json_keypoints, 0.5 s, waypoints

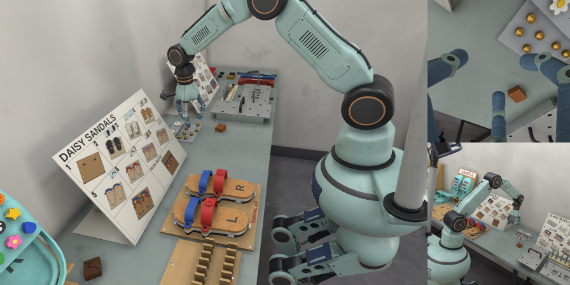R 520 -149 110, -5 -4 -100, 12 -99 4, 63, tips 0 -47 146, 31 18 146, -31 18 146. Base. Camera 201 724 587, 21 -81 -54, -97 -24 -1
{"arm": {"points": [525.9, -143.3, 229.4, 514.4, -107.4, 108.1, 524.6, -189.6, 111.2], "thumb": [0.0, -46.8, 146.4], "index": [30.9, 17.8, 146.5], "middle": [-31.1, 17.8, 146.4]}, "base": [0.0, 0.0, 0.000]}

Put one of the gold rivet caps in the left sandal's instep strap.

{"arm": {"points": [554.6, -170.2, 157.4, 543.3, -135.2, 35.9, 554.9, -217.2, 39.5], "thumb": [0.0, -47.3, 146.4], "index": [31.2, 17.9, 146.5], "middle": [-30.2, 18.1, 146.9]}, "base": [-0.2, 0.4, 0.000]}
